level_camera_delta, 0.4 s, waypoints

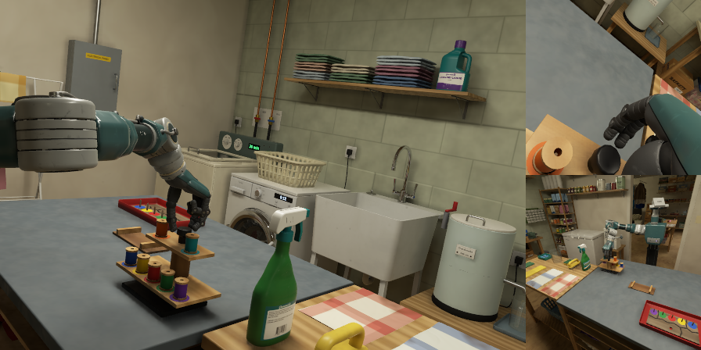R -139 287 986, 0 100 0, 72 0 69, 38, tips 15 20 125, 24 74 126, 6 73 126, -10 40 64, -22 40 57. Base. Camera 454, 2 15 99, 99 -15 0

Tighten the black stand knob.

R502500500500420500501t500500500i500500500m500500500r500500502l500500501 B500500500
